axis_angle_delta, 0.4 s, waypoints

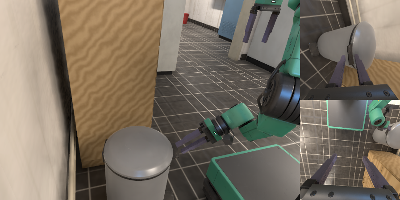R 325 60 723, 0 0 -100, 0 100 0, 80. L 191 370 370, 16 76 -63, 19 61 77, 28. Camera -255 677 865, 81 -30 -51, -31 -95 8

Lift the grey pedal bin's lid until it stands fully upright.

right rotation: 0.63 -0.77 -0.01 0.1
left position: 0.3 1.1 -0.8; rotation: -0.93 -0.10 -0.34 0.1
